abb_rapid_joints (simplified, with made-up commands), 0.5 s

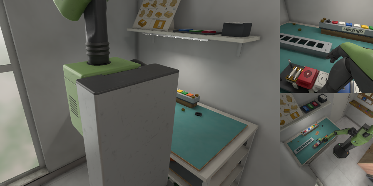R joints 11 39 95 -80 100, 538 -490 912, 48 0 -88, 2 -100 1, 96, tips 15 -12 123, 24 105 125, 5 103 126, -10 40 66. Torso joints 736. Base. Camera -418 239 1483, 70 -59 -40, -64 -77 1
MoveAbsJ [10.6,38.8,95.1,-79.7,100.2], v10, fine, tool0;
g_MoveTo 96.0;
Set_thumb [15.0,-11.7,123.2];
Set_index [23.6,104.8,124.6];
Set_middle [5.3,102.6,126.1];
Set_ring [-9.9,40.2,65.7];
Set_torso [736.5];
Set_base [0.0,0.0,0.0];

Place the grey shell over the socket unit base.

MoveAbsJ [11.3,38.2,94.0,-79.4,99.4], v40, fine, tool0;
Set_thumb [15.1,-12.1,123.4];
Set_index [23.1,105.2,124.6];
Set_middle [6.4,105.8,125.1];
Set_ring [-10.2,40.4,65.7];
Set_base [19.2,0.0,-0.1];
